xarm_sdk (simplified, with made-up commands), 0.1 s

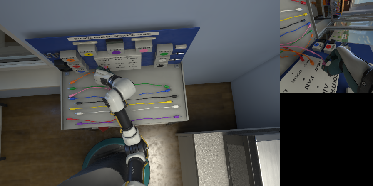R 571 -224 225, 70 -20 -68, 21 97 -7, 2, tips 16 35 124, 16 58 125, 7 45 63, -10 43 56, -22 42 51. Base. Camera 236 -290 1270, 17 -6 -98, -32 -95 0
arm.set_servo_cartesian([571.5, -224.3, 224.9, -174.5, 46.6, 171.6])
arm.set_gripper_position(13)
arm.move_thumb(16.5, 34.7, 124.1)
arm.move_index(15.9, 57.6, 124.9)
arm.move_middle(6.6, 44.9, 62.8)
arm.move_ring(-10.0, 42.8, 55.8)
arm.move_little(-21.8, 41.9, 51.1)
base.move(0.0, 0.0, 0.0)

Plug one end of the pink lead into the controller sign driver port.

arm.set_servo_cartesian([572.5, -224.5, 224.6, -174.5, 46.6, 171.5])
arm.set_gripper_position(0)
arm.move_thumb(16.9, 45.4, 120.9)
arm.move_index(16.9, 48.1, 121.7)
arm.move_middle(6.6, 45.0, 62.8)
arm.move_ring(-10.2, 43.0, 55.5)
arm.move_little(-21.3, 41.1, 51.5)
base.move(0.1, 0.0, 0.0)
